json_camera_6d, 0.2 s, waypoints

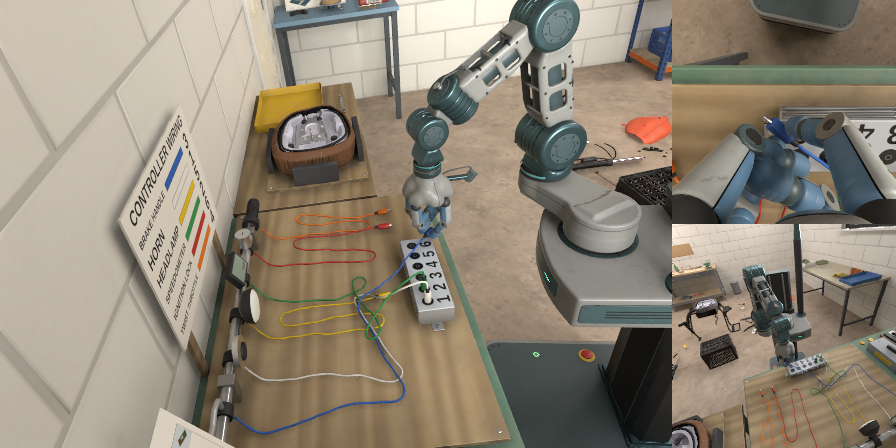R 217 12 1134, 12 79 61, -66 52 -54, 0, tips 0 18 133, 15 0 160, 0 -20 97, -13 0 159. Base. Camera 790, -12 -79 -60
{"arm": {"position": [0.217, 0.012, 1.134], "rotation": [0.742, 0.334, -0.582, -0.660, 0.520, -0.543], "gripper": 0.000, "thumb": [0.000, 0.018, 0.133], "index": [0.015, 0.000, 0.160], "middle": [0.000, -0.020, 0.097], "ring": [-0.013, 0.000, 0.159]}, "base": [0.000, 0.000, 0.000]}

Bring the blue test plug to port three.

{"arm": {"position": [0.216, 0.015, 1.136], "rotation": [0.741, 0.334, -0.582, -0.660, 0.520, -0.542], "gripper": 0.000, "thumb": [0.000, 0.025, 0.126], "index": [0.004, 0.000, 0.154], "middle": [0.000, -0.023, 0.098], "ring": [-0.002, 0.000, 0.154]}, "base": [0.000, 0.000, 0.000]}
